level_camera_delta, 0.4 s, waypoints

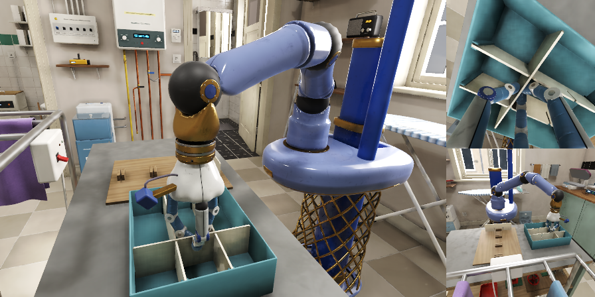R -38 295 353, 0 100 -3, -33 2 94, 1, tips 0 -10 146, 6 5 144, -6 5 145. Base. Camera 353, 1 34 94, 100 -3 0

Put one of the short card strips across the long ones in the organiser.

R500496500500500500540t500483501i521510503m479510502 B500500500
